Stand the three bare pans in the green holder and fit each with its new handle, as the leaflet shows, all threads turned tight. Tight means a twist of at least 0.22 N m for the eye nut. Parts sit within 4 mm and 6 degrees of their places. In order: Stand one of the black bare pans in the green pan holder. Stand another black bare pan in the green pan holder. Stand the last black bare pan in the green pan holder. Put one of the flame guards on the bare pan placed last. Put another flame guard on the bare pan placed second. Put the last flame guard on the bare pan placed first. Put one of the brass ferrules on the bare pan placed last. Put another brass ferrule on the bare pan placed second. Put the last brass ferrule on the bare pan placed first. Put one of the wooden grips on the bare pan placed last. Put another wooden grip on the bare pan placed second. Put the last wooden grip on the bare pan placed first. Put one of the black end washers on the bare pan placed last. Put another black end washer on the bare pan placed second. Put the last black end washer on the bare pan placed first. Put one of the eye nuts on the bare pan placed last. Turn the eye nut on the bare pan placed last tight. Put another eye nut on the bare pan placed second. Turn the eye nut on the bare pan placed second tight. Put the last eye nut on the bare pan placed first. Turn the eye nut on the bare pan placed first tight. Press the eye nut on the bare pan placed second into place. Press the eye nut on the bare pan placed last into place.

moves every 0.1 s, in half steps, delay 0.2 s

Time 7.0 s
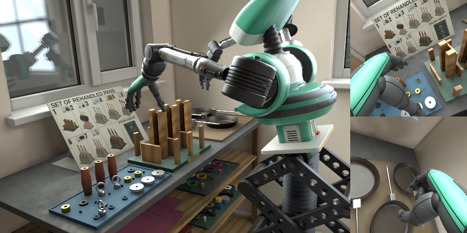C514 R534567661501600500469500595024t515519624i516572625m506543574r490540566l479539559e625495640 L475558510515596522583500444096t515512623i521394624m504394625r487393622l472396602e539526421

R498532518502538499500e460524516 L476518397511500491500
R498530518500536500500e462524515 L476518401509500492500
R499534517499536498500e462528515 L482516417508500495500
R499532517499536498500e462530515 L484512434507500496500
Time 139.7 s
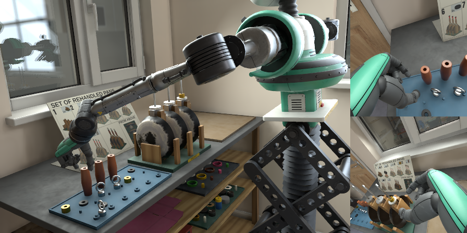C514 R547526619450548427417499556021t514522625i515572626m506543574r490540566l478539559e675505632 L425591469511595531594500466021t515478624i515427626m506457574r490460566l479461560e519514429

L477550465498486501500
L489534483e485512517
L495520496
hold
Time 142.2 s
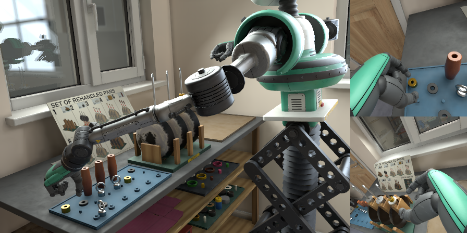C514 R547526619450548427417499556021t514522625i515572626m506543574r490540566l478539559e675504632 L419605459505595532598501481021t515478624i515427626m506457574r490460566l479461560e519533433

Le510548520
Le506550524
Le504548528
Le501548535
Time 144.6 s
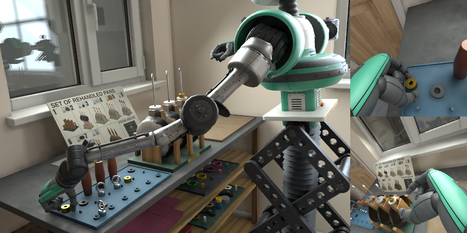C514 R547526619450548427417499556021t514522625i515572626m506543574r490540566l478539559e675504632 L413617460505595531598501481015t515475625i515433626m506457574r490460566l479461560e513553456

Lt500494498i501508498r500500499l500500499
Lt501488496i503515495m500500497r500500497l501500497
Lt501483494i503519493
Lt502482494i503517494m500500497r500500497l501499497
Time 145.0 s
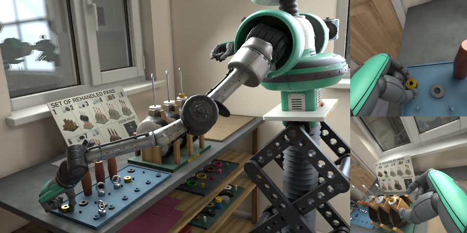C514 R547526619450548427417499556021t514522625i515572626m506543574r490540566l478539559e675504632 L413617460505595531598501481010t515472625i515437626m506457574r490460565l478461559e513553456

Lt501483495i502514495m500500497r500500497l501500497
Lt501489498i502509498m500500497l500500498
Lt501491498i501508498m500500497r500500497l500500498
Lm500500497l500500498
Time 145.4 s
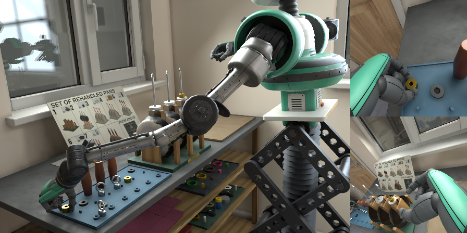C514 R547526619450548427417499556021t514522625i515572626m506543574r490540566l478539559e675504632 L413617460505595531598501481009t515472624i516439625m506456569r490460561l479461555e513553456

L500498500m500500497r500499497l500499498
L501486502m500500497
L503468505
L512442518500498500500m500499498r500499499l500499499
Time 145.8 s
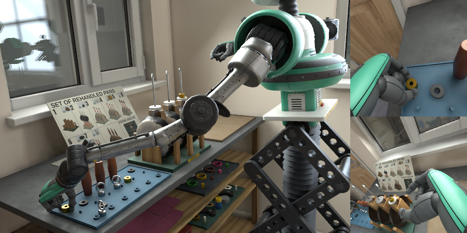C514 R547526619450548427417500556021t514522625i515572626m506543574r490540566l478539559e675504632 L413617460505595531598501481010t515472624i516438626m506456566r490459558l479460553e513553456

L526426536500496500500
L537420553500496500500t501490498i501510497r499499499
L543422563502494499500t501488497i501512496r499499499
L546424568502494499500t502486497i502513496
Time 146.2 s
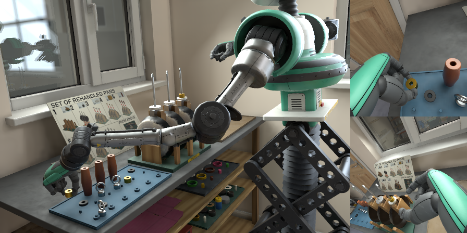C514 R547526619450548427417500556021t514522625i515572626m506543574r490540566l478539559e675504632 L417604465504595530599501483010t515472624i516438626m506455563r490458557l478459552e520557451

L547426569502496499500t502484495i503515495r500499499
L546426570502496499500t502483495i503516495l500499499e521514496
L545424569502494499500t502481494i503518493
L546424568501494497500
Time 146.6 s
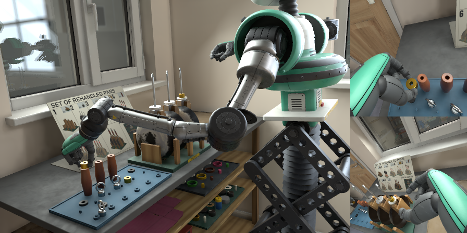C514 R547526619450548427417500556021t514522625i515572626m506543574r490540566l478539559e675504632 L427588479503595531599501487009t515471624i516438626m506455563r490457556l478459551e530560445

L546424568501496497500
L547426569502496499500t502482495
L546424570502496499500
L545424569500494500500
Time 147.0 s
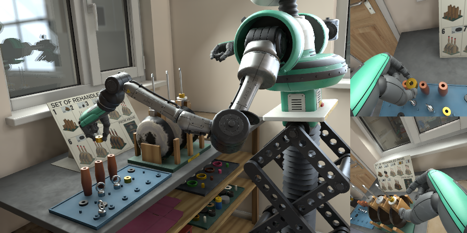C514 R547526619450548427417499556021t514522625i515572626m506543574r490540566l478539559e675504632 L437573493502595531600501492009t515471624i517439626m506455563r490457556l478458551e532562445

L545424569500494500500
L545424566502494499500
L545424566501496497500
L546426568499496498500
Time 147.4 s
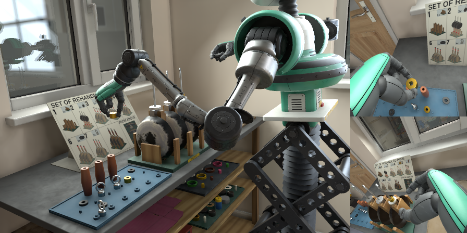C514 R547526619450548427417499556021t514522625i515572626m506543574r490540566l478539559e675504632 L446557507500595531600502496009t515471625i517439626m506455563r490457556l478458551e528560447

L546426568500496500500t503482494i501517494
L547428569502494499500e442456528
L550430573502494499500e439434516
L552436576500496500500e439420516
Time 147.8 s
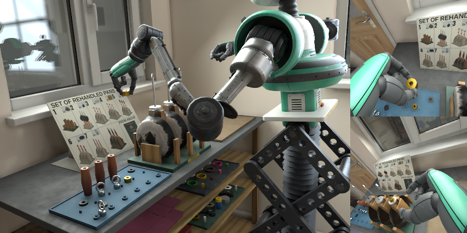C514 R547526619450548427417499556021t514522625i515572626m506543574r490540566l478539559e675504632 L457542521499595531600501500009t515471624i516439626m506455563r490457556l478458551e517554451

L553444578502496499500e442424528
L555454581502494499500e446434545
L557464584502494499500e451442560
L559474588502496499500e458448571
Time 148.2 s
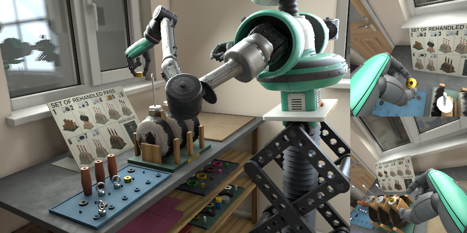C514 R547526619450548427417499556021t514522625i515572626m506543574r490540566l478539559e675504632 L468529537497595531600501505009t516471624i515438626m506455563r490457556l478458551e505540456

L561484589502496499500e464448573
L561492589502496499500e470438572
L557498584502496499500e478434565
L546506568500496500500e486450555
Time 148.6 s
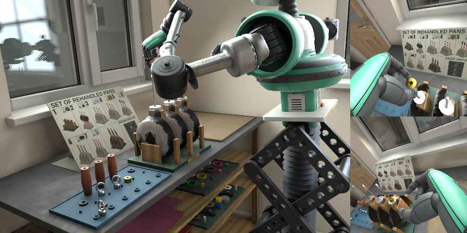C514 R547526619450548427417500556021t514522625i515572626m506543574r490540566l478539559e675504632 L481524556496595531600501509009t516471624i515438626m506455563r490457556l478458551e495528470

L534512549e492472543
L520514527e497486521
L508510512t502485496i503515495e499492503
Lt501490498i501510497m500499499e499496496
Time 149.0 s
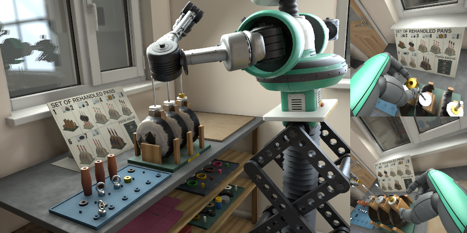C514 R547527619450548427417500556021t514522625i515572626m506543574r490540566l478539559e675504632 L490526569495595531599501511009t516471624i515438626m506455563r490457556l478458551e492518483

Lt501492498i501508498
Lt501491498m500500501
L500498500l501501501
L500500500502500499500
